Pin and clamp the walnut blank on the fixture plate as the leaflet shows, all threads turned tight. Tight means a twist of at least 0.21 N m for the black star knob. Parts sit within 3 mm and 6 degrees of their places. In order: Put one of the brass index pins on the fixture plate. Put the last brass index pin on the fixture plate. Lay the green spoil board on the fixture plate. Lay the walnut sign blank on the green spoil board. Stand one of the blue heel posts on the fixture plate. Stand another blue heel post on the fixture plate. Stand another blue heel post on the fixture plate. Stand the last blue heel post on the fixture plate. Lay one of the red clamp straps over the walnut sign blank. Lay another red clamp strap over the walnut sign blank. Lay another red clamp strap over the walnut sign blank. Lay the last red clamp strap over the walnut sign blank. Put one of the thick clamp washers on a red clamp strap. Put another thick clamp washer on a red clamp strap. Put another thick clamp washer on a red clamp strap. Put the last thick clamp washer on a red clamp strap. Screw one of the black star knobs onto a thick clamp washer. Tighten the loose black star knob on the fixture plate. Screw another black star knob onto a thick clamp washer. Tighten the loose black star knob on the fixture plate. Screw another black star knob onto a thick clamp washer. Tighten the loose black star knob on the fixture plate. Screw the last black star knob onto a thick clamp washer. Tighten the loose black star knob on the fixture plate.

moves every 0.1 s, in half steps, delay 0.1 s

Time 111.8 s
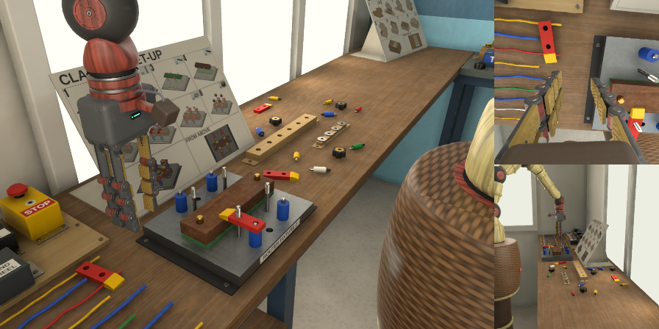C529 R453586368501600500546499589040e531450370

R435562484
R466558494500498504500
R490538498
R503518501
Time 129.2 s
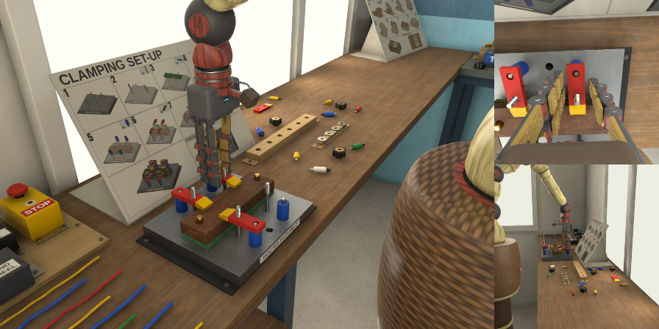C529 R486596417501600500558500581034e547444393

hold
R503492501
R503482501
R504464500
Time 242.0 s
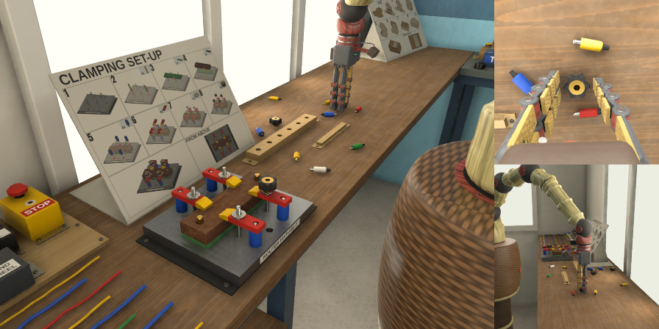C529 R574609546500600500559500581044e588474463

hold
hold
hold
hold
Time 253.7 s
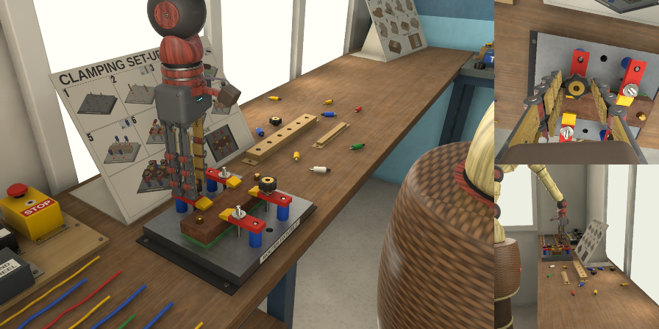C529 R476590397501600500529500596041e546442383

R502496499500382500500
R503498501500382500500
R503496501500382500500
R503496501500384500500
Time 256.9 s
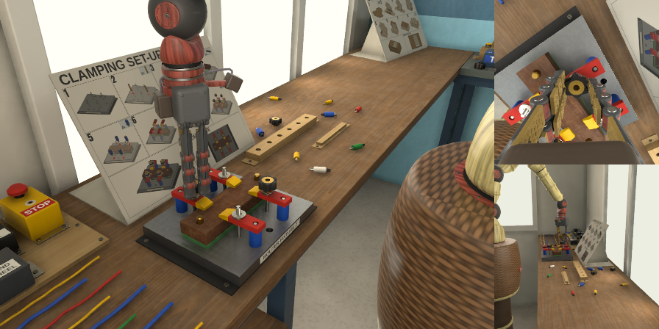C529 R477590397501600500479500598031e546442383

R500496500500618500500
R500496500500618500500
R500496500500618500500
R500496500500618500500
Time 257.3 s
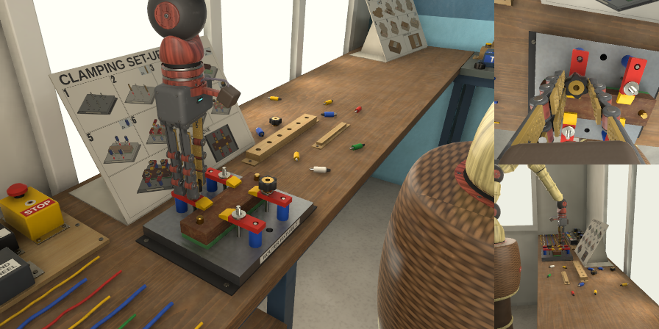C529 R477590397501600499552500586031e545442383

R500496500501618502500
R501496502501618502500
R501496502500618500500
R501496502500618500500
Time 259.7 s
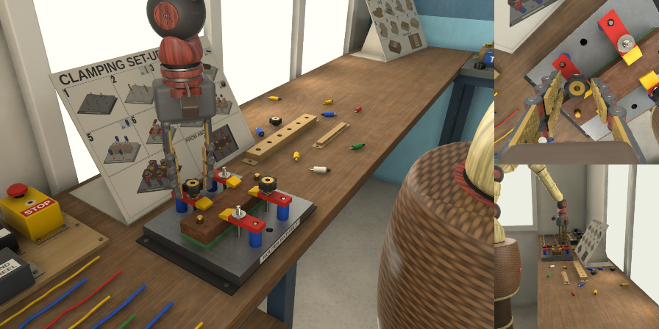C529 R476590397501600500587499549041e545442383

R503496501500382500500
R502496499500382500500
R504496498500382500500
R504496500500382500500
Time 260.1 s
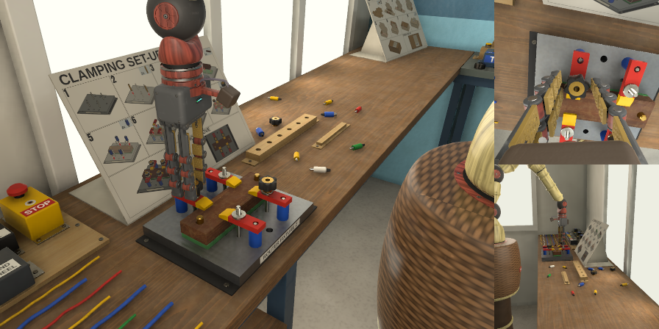C529 R476590397501600500519500598041e545442383

R503496501500384500500
R503498501500384500500
R502498499500382500500
R502496499500382500500
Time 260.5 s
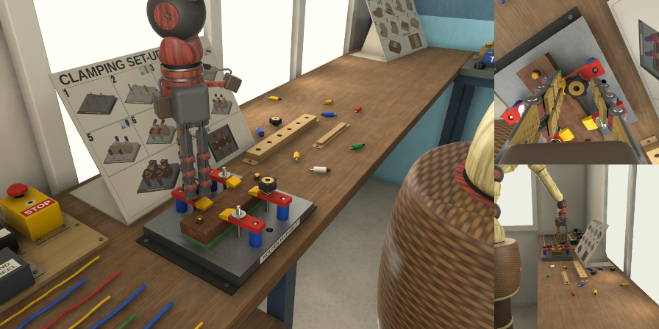C529 R476590397501600500438501579041e545442383

R503496501500382500500
R503496501500382500500
R504496500500382500500
R504496498500382500500
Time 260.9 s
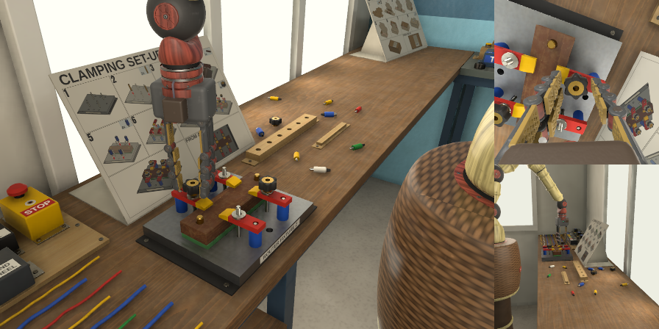C529 R476590397501600500401501515041e545442383

R502496499500382500500
R503496501500384500480
R503496501500396500500
R503498501500416500500
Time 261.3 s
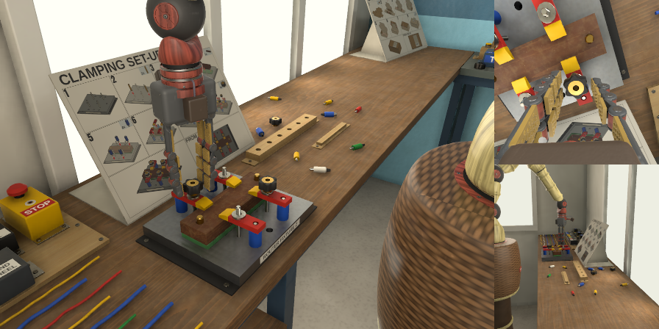C529 R476590397501600500431501427041e545442383

R502498499498450501500
hold
R504496500
hold
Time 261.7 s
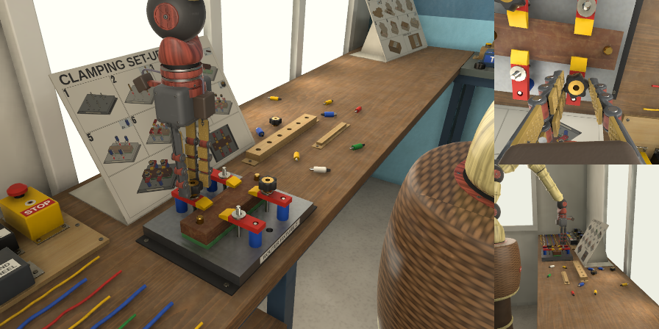C529 R476590397501600499457500410032e545442383

hold
hold
R504496500500534500500
R504496500500570500500
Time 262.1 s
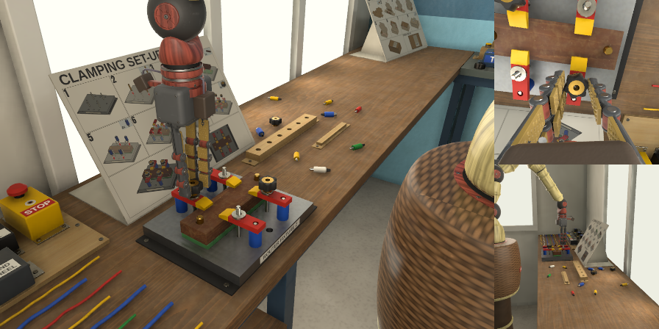C529 R476590397501600499456500410031e545442383

R504496500500596500500
R504496498500610500500
R504496498500616500500
R504496498500618500500
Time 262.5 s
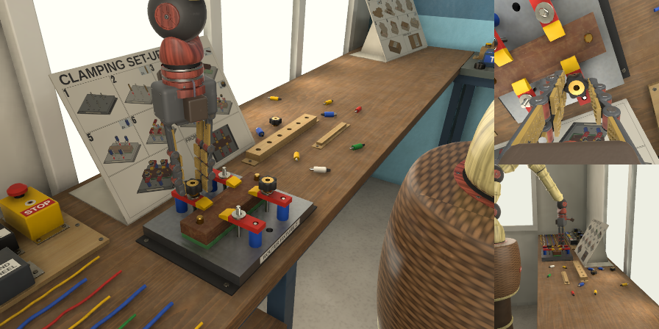C529 R476590397500600500411500454031e546442383

R504496498500618500500
R502496499500618500500
R502496499500618500500
R501496497500618500500
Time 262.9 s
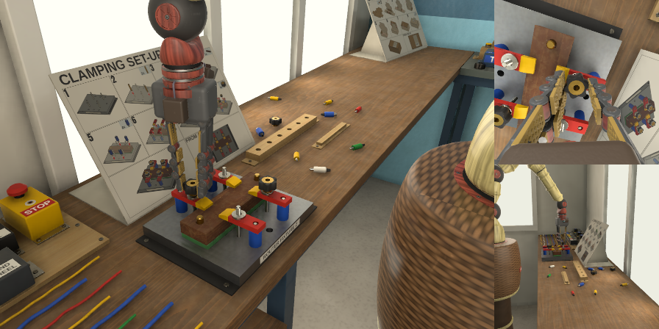C529 R476590397501600500407501538031e546442383

R501496497500618500500
R501496497500618500500
R500496500500618500500
R500496500500618500500
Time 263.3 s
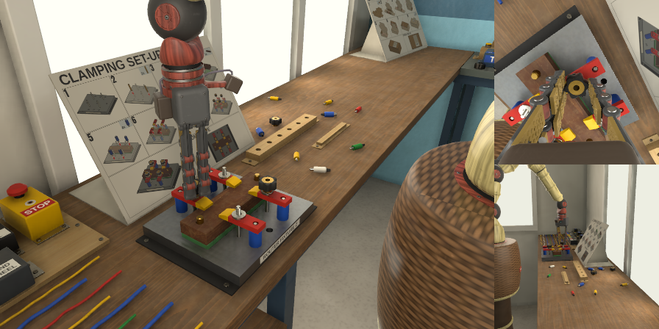C529 R477590397501600500469500595031e545442383

R500496500501618502500
R500496500501618502500
R500496500501618502500
R500496500501618502500
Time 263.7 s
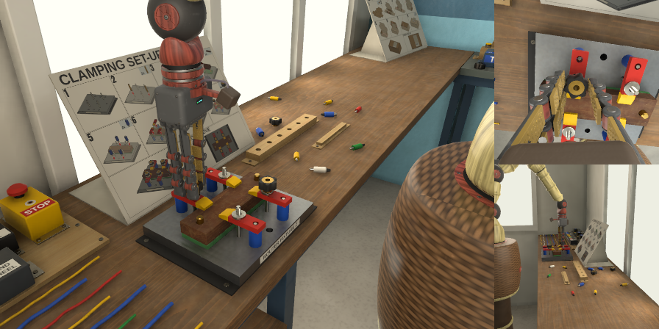C529 R477590397501600499552500585031e545442383

R500496500501618502500
R501496502501618502500
R501496502501618502500
R501496502500618500500
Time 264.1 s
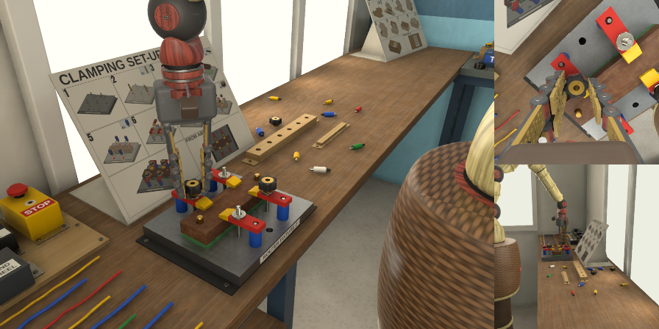C529 R476590397501600499599499515031e545442383

R501496502500618500500
R501496502502618499500
R503496501502618499500
R503496501500616500510
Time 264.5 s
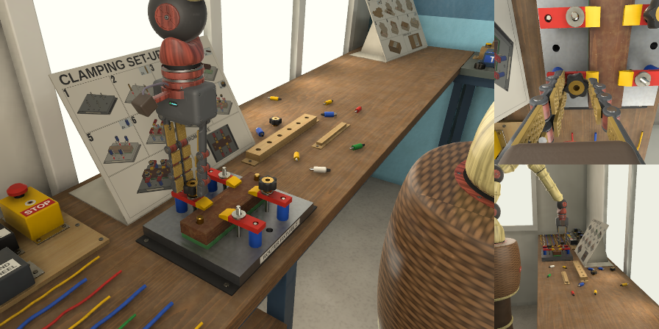C529 R476590397501600499576499435031e545442383

R503496501500604500500
R503496501500584500500
R503496501500550500500
R504496500500512500500
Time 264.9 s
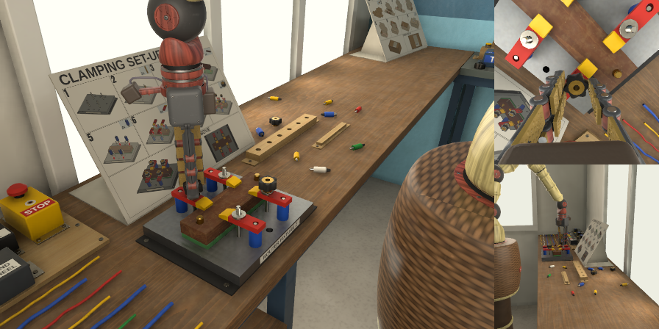C529 R476590397500600499511499401033e545442383

R504496500500468500500
R504496498500432500500
R502496499500406500500
R503498501500390500500
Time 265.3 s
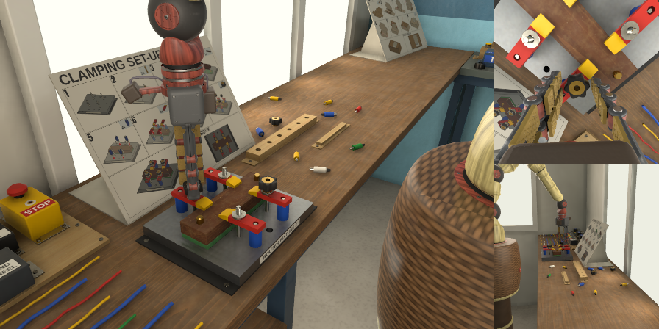C529 R476590397501600499535499406041e545442383

R503498501501384502500
R504496500501382502500
R504496500500382500500
R503496501500382500500
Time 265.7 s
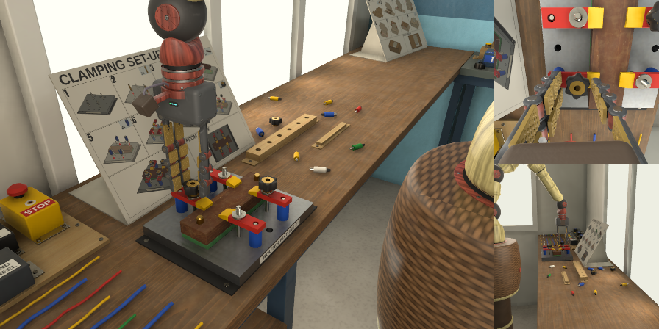C529 R476590397500600500594500465041e546442383

R502498499500382500500
R502496499500382500500
R504496500500382500500
R503496501500384500500
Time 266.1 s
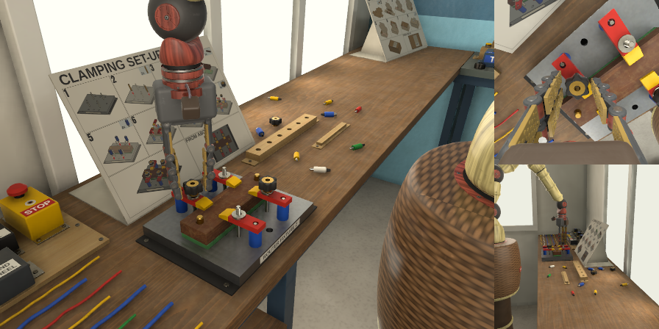C529 R476590397500600499587500549041e546442383

R503498501500384500500
R503496501500382500500
R503496501500382500500
R502496499500382500500
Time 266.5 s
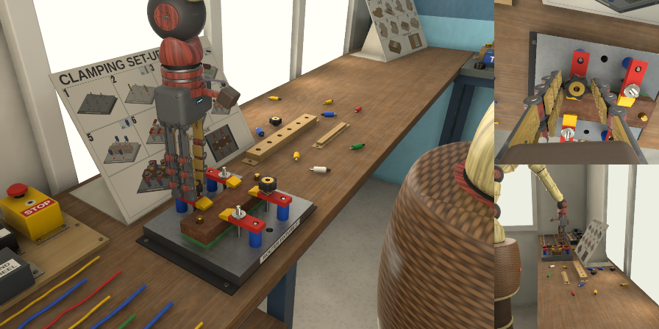C529 R476590397501600499530500595041e545442383

R504498498500382500500
R504496500500382500500
R503496501501382502500
R503496501501382502500
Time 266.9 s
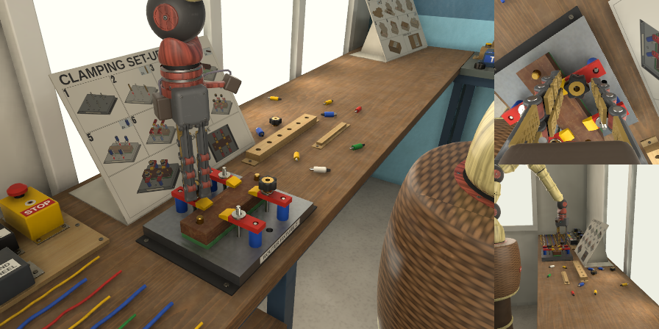C529 R476590397501600500438501579041e545442383

R504498498500382500500
R502496499500382500500
R502496499500382500500
R503496501500382500500
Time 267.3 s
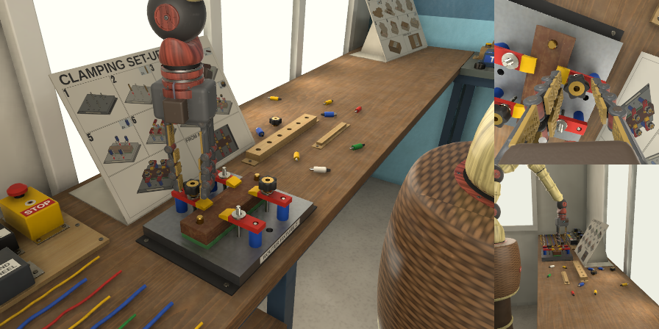C529 R476590397501600500400501504041e545442383

R504496500500382500500
R503496501500386500480
R503496501500398500500
R502498499500416500500
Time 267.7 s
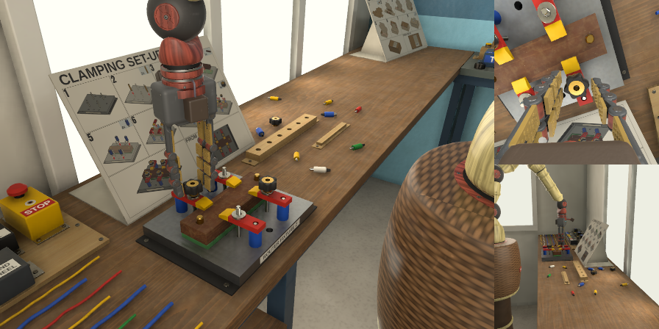C529 R476590397501600500431501428041e545442383

R502498499500450500500
hold
hold
hold
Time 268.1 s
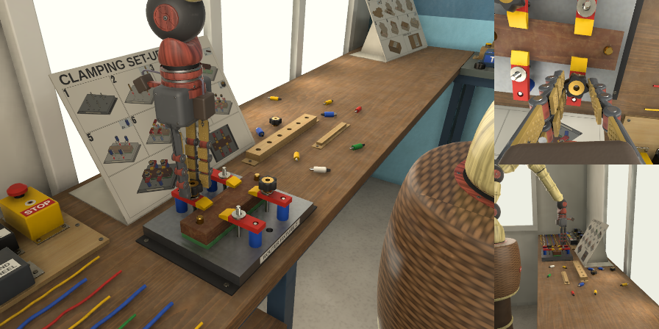C529 R476590397501600500456501410032e545442383

hold
hold
R504496500499532503500
R504496500499568503500
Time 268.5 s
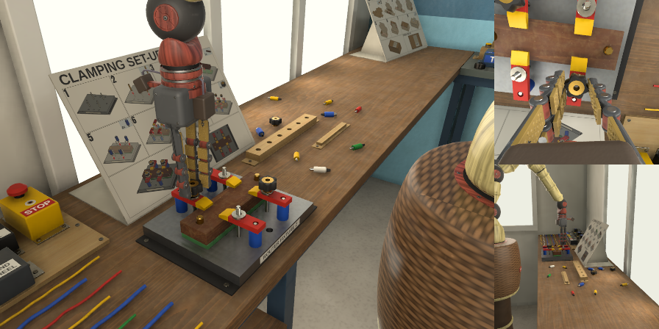C529 R476590397501600500454501411031e545442383

R503496501500596500500
R502496499498610501500
R502496499498616501500
R502496499500616500500
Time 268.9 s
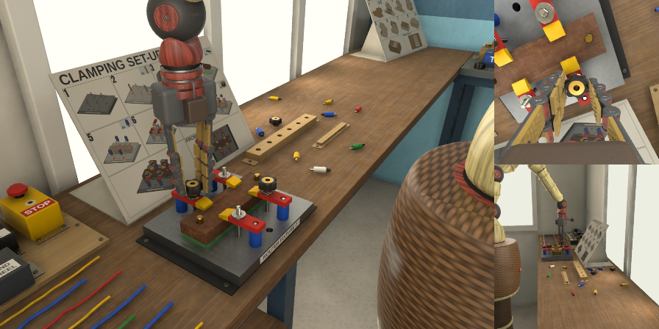C529 R476590397501600500407501464031e545442383

R502496499501618502500
R502496499501618502500
R502496499501618502500
R502496499501618502500
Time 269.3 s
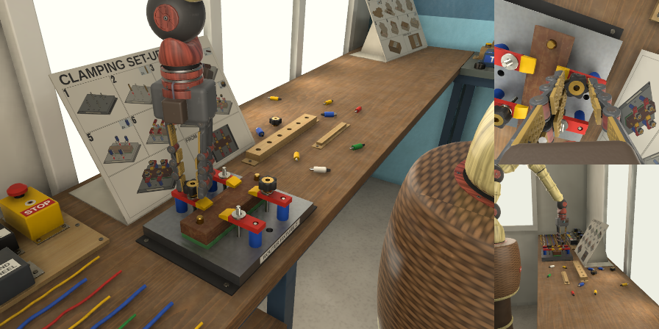C529 R476590397501600500412501547031e545443383

R502496499501618502500
R502496499501618502500
R502496499501618502500
R500496500501618502500
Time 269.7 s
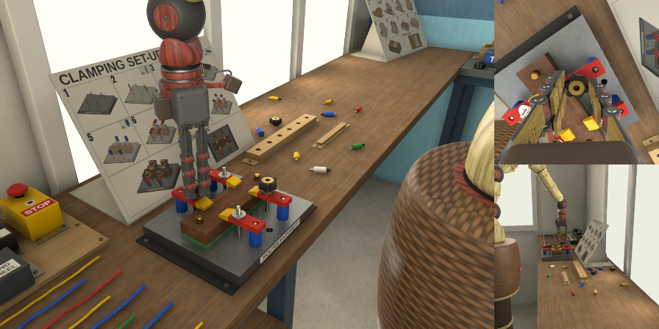C529 R476590397501600499479501598031e545443383

R500496500501618502500
R500496500501618502500
R500496500503618501500
R500496500502616499500
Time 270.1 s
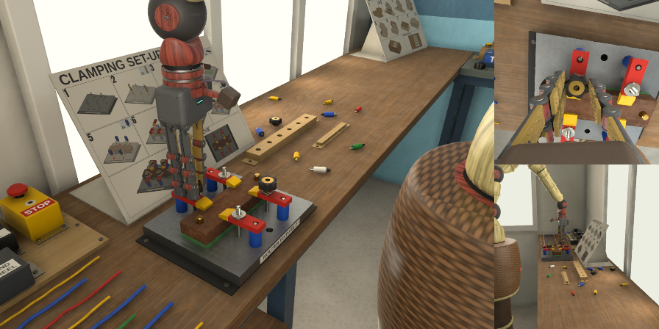C529 R477591397501600499561500580031e545443383

R500496500502616499500
R501496502502618499500
R501496502500618500500
R501496502500618500500
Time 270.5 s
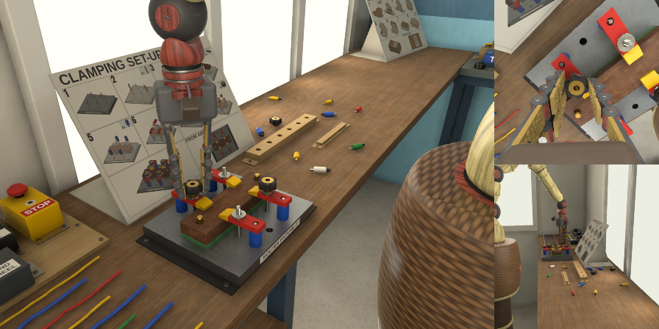C529 R476591397500600499600500506031e545443383

R501496502500618500500
R503496501500618500500
R503496501500618500500
R503496501500616500510
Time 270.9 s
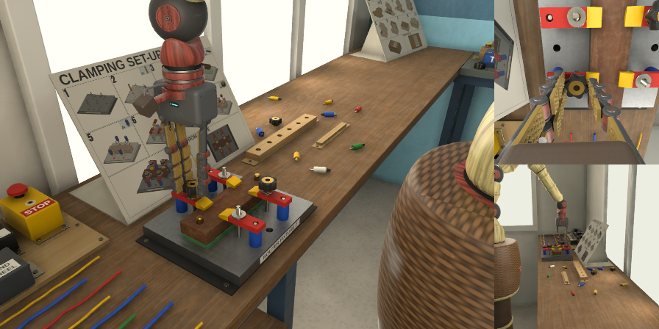C529 R476591397500600500570500428031e545442383

R503496501500602500500
R503496501500584500500
R503496501500550500500
R503496501500514500500
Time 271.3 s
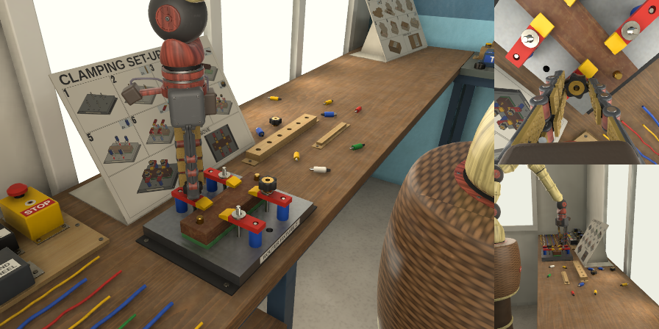C529 R476591397500600500508500400033e545442383

R504496500500468500500
R504496498500432500500
R504496498500404500500
R502498499500388500500
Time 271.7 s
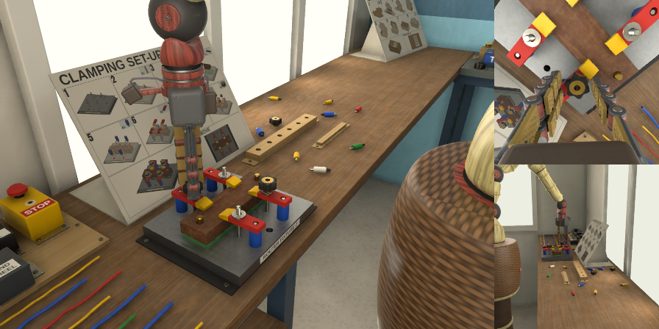C529 R476590397500600500529500404041e546442383

R503498501500380500500
R503496501500380500500
R504496500500380500500
R504496500500380500500
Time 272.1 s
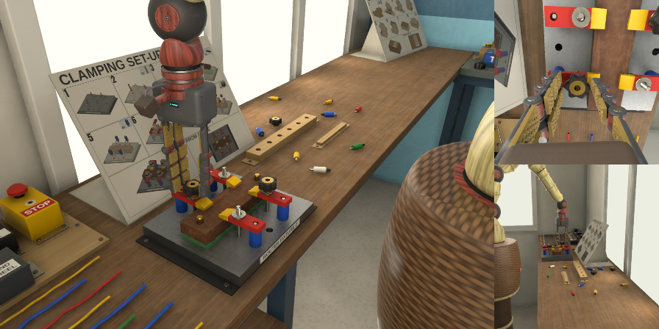C529 R476590397500600500595500469041e545442383

R504498500500380500500
R503496501500380500500
R503496501500380500500
R503496501500380500500
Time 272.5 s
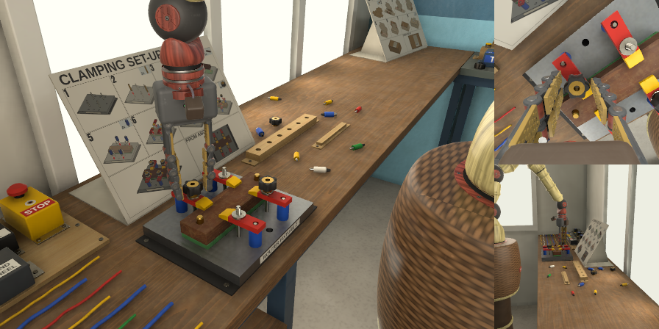C529 R476591397500600499590500544041e545442383

R502498499500380500500
R502498499500380500500
R503496501500380500500
R503496501500382500480
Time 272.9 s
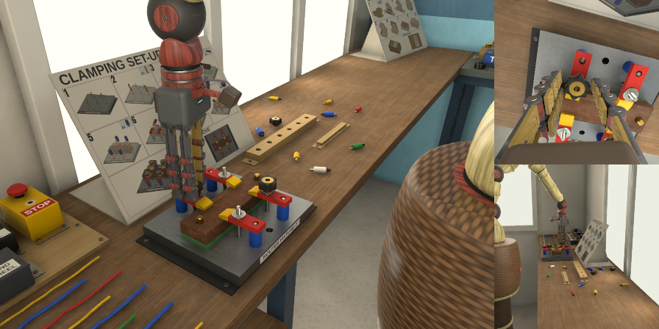C529 R476591397501600499523500597041e545443383

R503496501501394502500
R504496498501414502500
R504496498500448500500
hold
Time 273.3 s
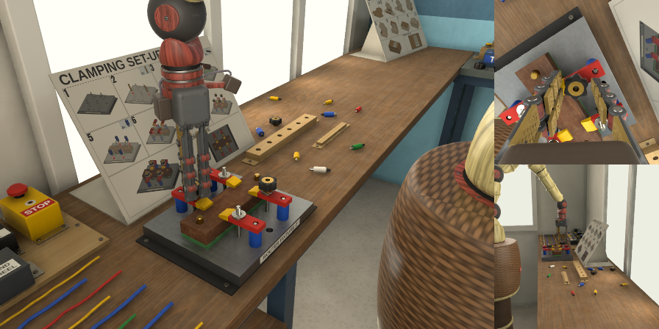C529 R476590397500600500449500586041e545442383

hold
hold
R503496501
hold
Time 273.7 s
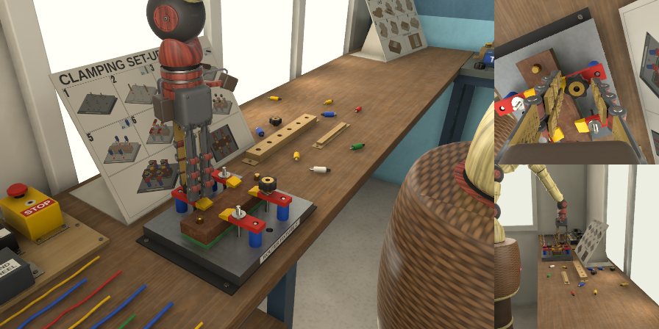C529 R476591397501600500442501582037e545443383

hold
hold
hold
hold
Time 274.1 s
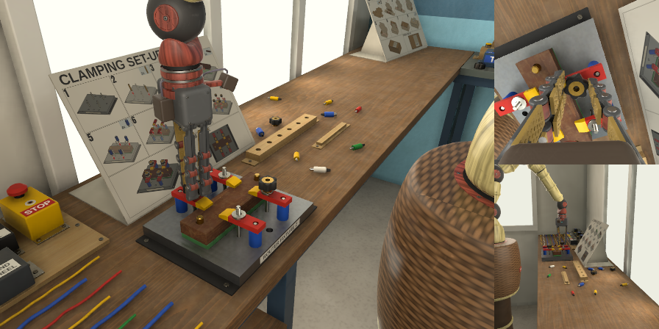C529 R476591397501600500442501582031e545443383

R504496500
hold
hold
R504496500500522500500
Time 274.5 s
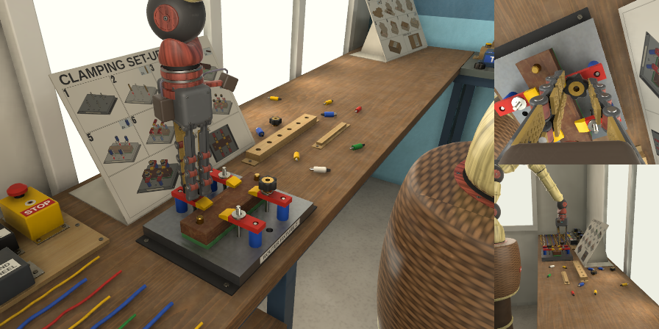C529 R476591397501600500442501582031e545443383

R504496500500548500500
R504496500500566500500
R504496500500576500500
R504496500500582500500
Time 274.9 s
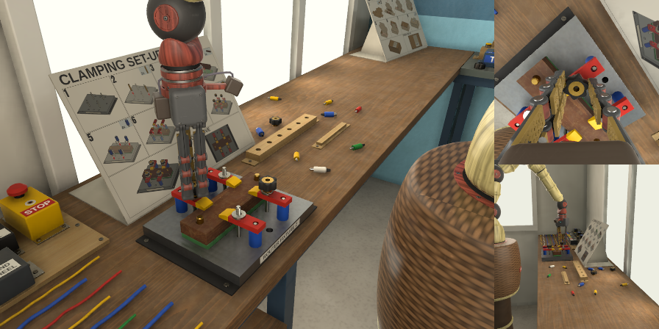C529 R476591397501600499475501597031e545443383

R504496500500582500500
R504496500500582500500
R504496500500582500500
R504496500500580500500
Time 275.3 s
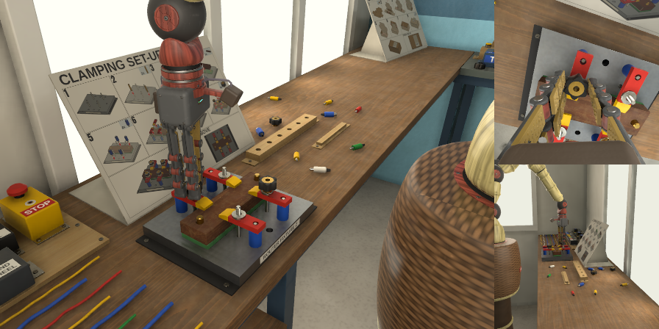C529 R476591397501600499535500594031e545443383

R504496500500580500500
R504496498500582500500
R504496498500582500500
R504496498500582500500
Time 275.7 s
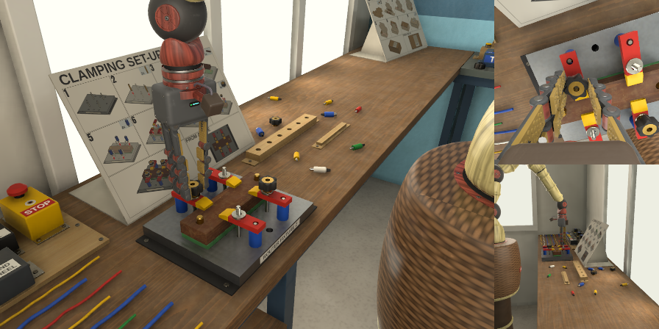C529 R476591397501600499586500551031e545442383

R504496498500582500500
R504496498500582500500
R502496499500580500500
R502496499500582500500
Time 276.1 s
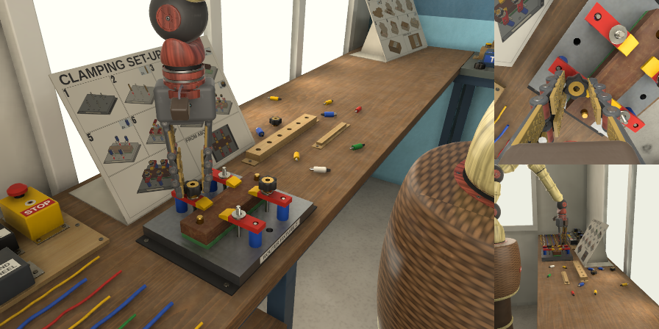C529 R476591397500600499600500495031e546442383

R503496501500484500500
hold
hold
hold
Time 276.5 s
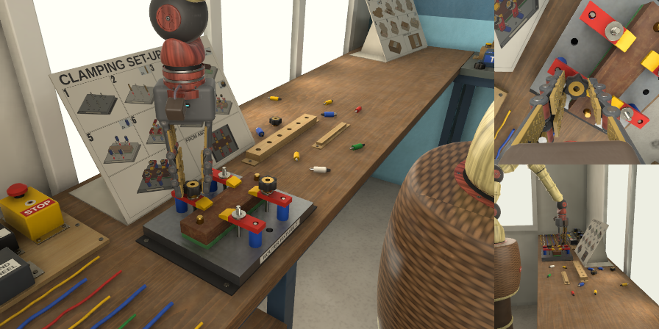C529 R476591397500600499600500501031e546442383

hold
R502496499500508500500
R502496499500518500500
R502496499500516500500
hold
